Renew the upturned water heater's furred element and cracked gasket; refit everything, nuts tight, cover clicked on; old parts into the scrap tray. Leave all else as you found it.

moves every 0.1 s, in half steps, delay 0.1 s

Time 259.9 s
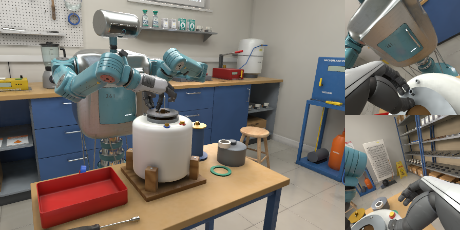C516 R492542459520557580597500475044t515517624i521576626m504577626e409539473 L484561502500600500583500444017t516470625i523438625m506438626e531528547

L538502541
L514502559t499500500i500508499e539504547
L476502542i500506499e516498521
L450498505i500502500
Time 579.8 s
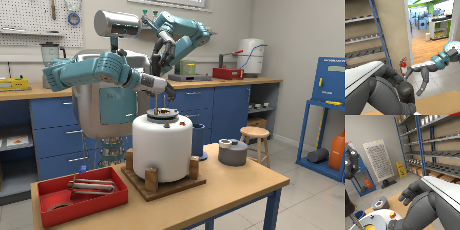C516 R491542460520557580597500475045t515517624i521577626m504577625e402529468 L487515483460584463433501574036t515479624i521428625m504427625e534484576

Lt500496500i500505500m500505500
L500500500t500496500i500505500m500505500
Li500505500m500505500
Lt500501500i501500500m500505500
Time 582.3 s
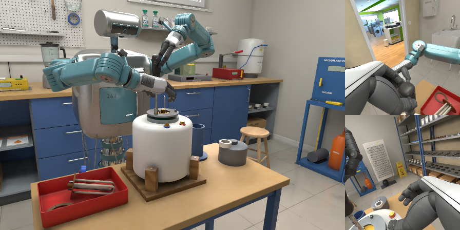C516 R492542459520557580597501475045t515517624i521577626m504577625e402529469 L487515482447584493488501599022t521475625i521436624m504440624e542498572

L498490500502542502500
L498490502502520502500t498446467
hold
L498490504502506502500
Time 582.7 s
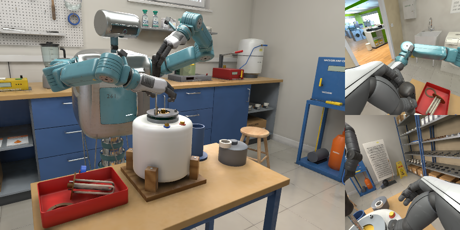C516 R492542459520557580597501475045t515517624i521577626m504577625e402529469 L487515481446584505510501599022t521475625i521436625m504440624e541503566

hold
hold
Lt497469489i500518494m501506498
Lt501500500i500501500m500501500
Lt500501500i500499500m500499500
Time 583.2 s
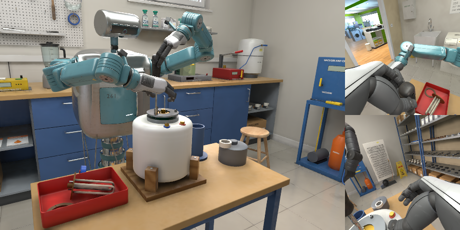C516 R492542459520557580597501475045t515517624i521577626m504577625e402529469 L487515482446584505511501599022t521475625i521436625m504439624e541503566

Lt500501500i500499500m500498500
Lt500501499i500499499m500497499
Lt500502500i500498500m500497500
Lt497506499i500492500m500492501
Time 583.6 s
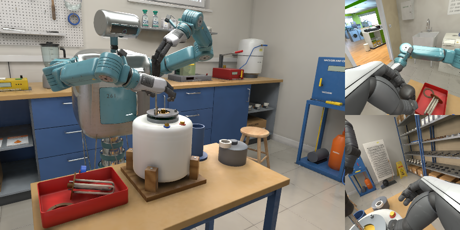C516 R491542460520557580597500475045t515517624i521577626m504577625e402529469 L487513482446584506513501599027t521478625i521433625m504437624e540502565

Lt495503499i500491500
Lt495500499i500494500
Lt497497500i500500501m500497501
L498502500500494482500i500503500
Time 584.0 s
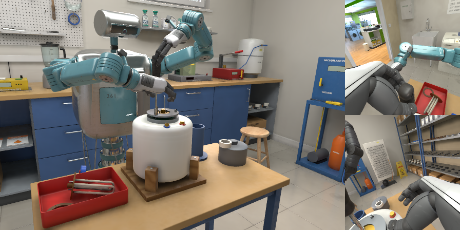C516 R491542460520557580597500475045t515517624i521577626m504577625e402529469 L487514482446584507513500599038t516480624i521425625m504430625e540503565

L492502501499482452500t499498500
L486500501499472430500t499499500e448406503
L484500502501470422500
L490500501500476436500t500496500i500503500m500505500
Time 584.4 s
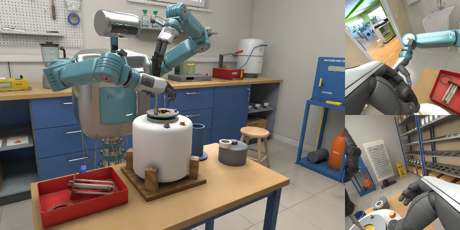C516 R491542460520557580597500475045t515517624i521577626m504577625e402529469 L486515482479598501498499600035t515478624i521428625m504429625e535492566

L496500500499488468500
Lt500496500i500503501m500506500
L502500500500500500500t500496500i500503500m500506499
Lt500501500i500499500m500506500
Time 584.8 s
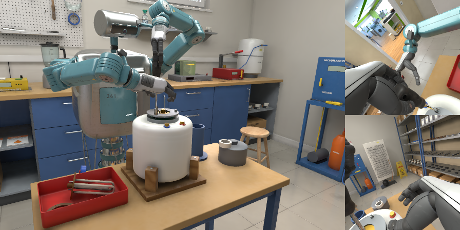C516 R492542460520557580597501475045t515517624i521577626m504577625e402529469 L487515482500600500490500600027t516475624i521431625m504434626e526482564

Lm500505500
Lt500488497i500508498m501503499
Lt502474492i500516496m501505497
Lt501477493i500514496
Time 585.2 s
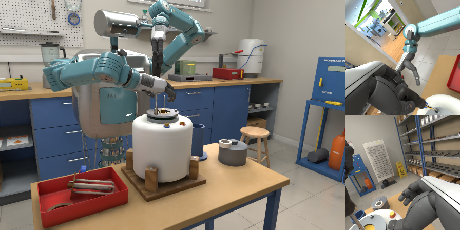C516 R491542460520557580597500475045t515517624i521577626m504577625e402529469 L486515482500600500490500600024t516474624i521433625m504437626e526482564

Lt501478494i500513497m500506497
L500496500t502476492i499516495m500508496
L500488500t502473490i499518494m500509496
L500480500t502470488i499520493
L498474502t503469488i499521493m501510496
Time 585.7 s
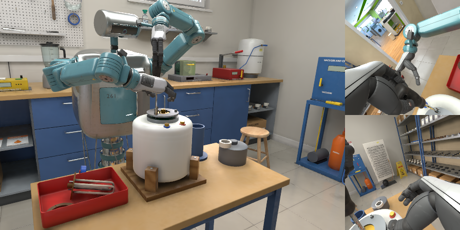C516 R491542460520557580597500475045t515517624i521577626m504577625e402529469 L487515482500600500490500600023t516473624i521433625m504437625e526482564

L498478502
L500486500
hold
L500498500
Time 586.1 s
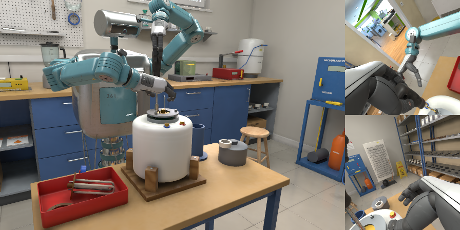C516 R491542460520557580597500475045t515517624i521577626m504577625e402529469 L486510482500600500490500600022t516472624i520433625m504437625e525481564

L500500502
L501500506500494500500
L499498528500464500500e484472522
L497494555500430498500e467450535
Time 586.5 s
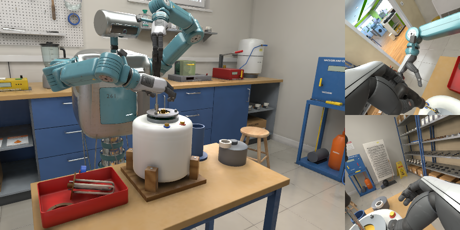C516 R491542460520557580597500475045t515517624i521577626m504577625e402529469 L486510483500600500489500599022t516472624i520433625m504437625e525481565

L495492571498412498500e453442535
L495492571498412498500e446446527
L498494562500420498500
L499496552500432500500
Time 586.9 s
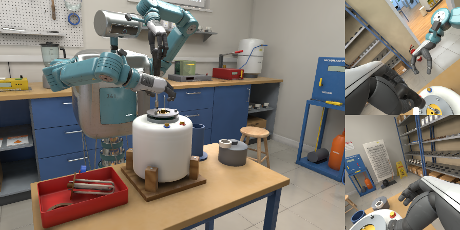C516 R491542460520557580597500475045t515517624i521577626m504577625e402529469 L486509495501600499438502578022t516472624i520433625m504437625e517470572

L498500538500448500500
L496502526500464500500
L499504514502482500500
L501506506502494500500
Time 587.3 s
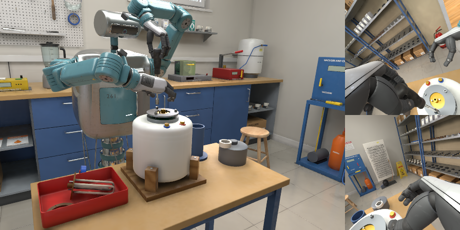C516 R491542460520557580597500475045t515517624i521577626m504577625e402529469 L486509504502600498412502548022t516472624i520433625m504437625e510466573

L500508502
L498508500
hold
hold
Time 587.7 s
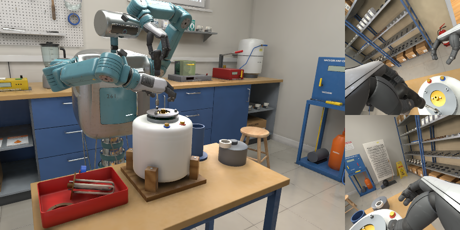C516 R491542460520557580597500475045t515517624i521577626m504577625e402529468 L486511505502600499411502545022t516472624i520433625m504437625e510466573

hold
L500500500
L500502500
hold
L498502500
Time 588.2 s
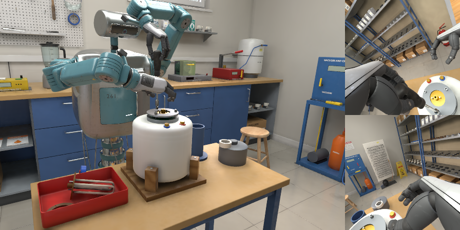C516 R491542460520557580597500475045t515517624i521577626m504577625e402529468 L486511505502600499411502545022t516472624i520433625m504437625e510466573

L498502500
L500504500
L500506500
L500508500500504500500
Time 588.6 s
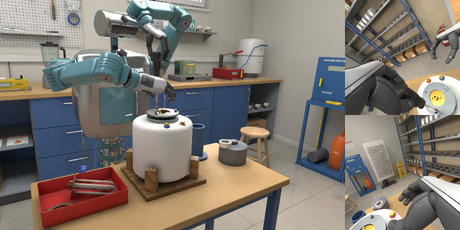C516 R491542460520557580597500475045t515517624i521577626m504577625e402529468 L485512505502600499411502546022t516472624i520433625m504437625e510466572

L500506502500520500500
L500506502500540500500
L502508502500558500500e562532514
L502508502502570500500
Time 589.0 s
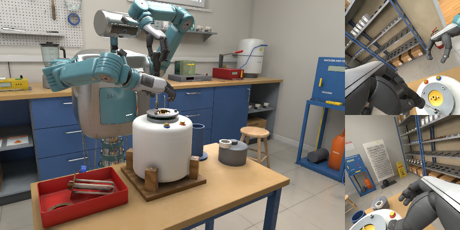C516 R491542460520557580597500475045t515517624i521577626m504577625e402529469 L485512505502600499418502558022t516472624i520433625m504437625e514467574

L502508502502576500500
L502508502500572500500
L502508500500546500500
L502500500500518500500
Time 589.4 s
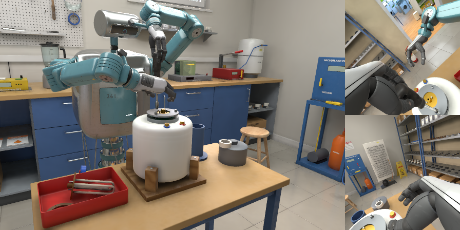C516 R491542460520557580597500475045t515517624i521577626m504577625e402529468 L485513505501600498457502590022t516472624i520433625m504437625e528476578

hold
hold
hold
L500504500t503457477i500531486m500514493
L498510500t502462482i500527489m500513494
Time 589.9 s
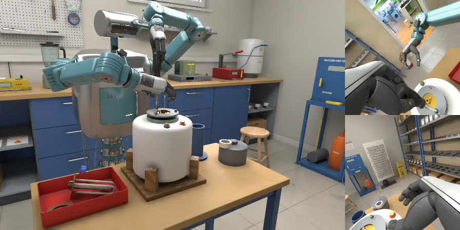C516 R491542460520557580597500475045t515517624i521577626m504577625e402529468 L486513505501600498464502593022t517472624i520433625m504437625e530478578

L500510500t500486496i500509497m500504498
Lt500501500i500499500m501499500
Lt500502500m501498500
Lt500502500i500498500m501498500
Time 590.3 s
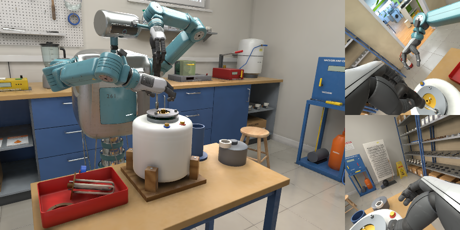C516 R491542460520557580597500475045t515517624i521577626m504577625e402529469 L486514505501600498464502593023t517473624i520432625m504437625e530478578

Lt500502500i500498500m500498500
Lt499505500i500495500m500493500
Lt498505500
L500500500498500504500t498503500i501498500
